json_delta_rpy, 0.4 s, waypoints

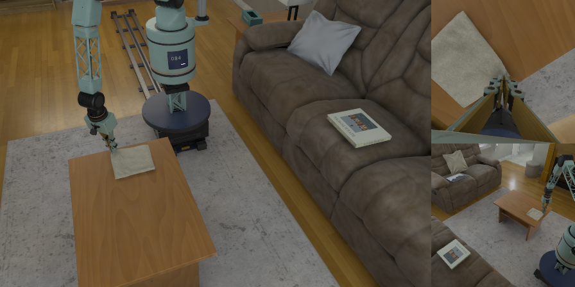R 555 -489 496, -11 11 -99, -71 -71 0, 1. Base. Camera 1946 -478 1688, -69 28 -67, 36 93 1

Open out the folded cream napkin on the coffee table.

{"arm": {"position": {"x": 29.3, "y": 24.5, "z": 63.7}, "rotation": {"roll": -1.0, "pitch": 1.3, "yaw": -10.4}}, "base": {"forward": 0.1, "left": 0.0, "turn_left": 0.0}}
